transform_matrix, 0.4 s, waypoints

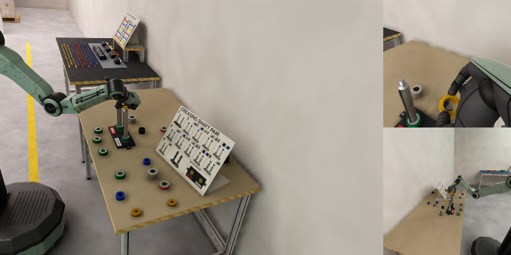R 699 -51 235, -25 46 -85, 87 49 0, 20, tips 23 29 129, 23 82 130, 8 54 77, -13 51 68. Base. Camera 701 -1427 947, 23 83 -51, 97 -19 13
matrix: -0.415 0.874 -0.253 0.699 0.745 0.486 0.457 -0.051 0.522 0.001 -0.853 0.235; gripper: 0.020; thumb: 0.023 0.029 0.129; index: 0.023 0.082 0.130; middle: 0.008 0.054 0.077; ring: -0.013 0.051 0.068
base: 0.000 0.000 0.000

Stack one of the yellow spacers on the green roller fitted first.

matrix: -0.416 0.873 -0.256 0.698 0.743 0.488 0.459 -0.050 0.525 0.001 -0.851 0.213; gripper: 0.004; thumb: 0.023 0.032 0.128; index: 0.023 0.078 0.129; ring: -0.013 0.052 0.069
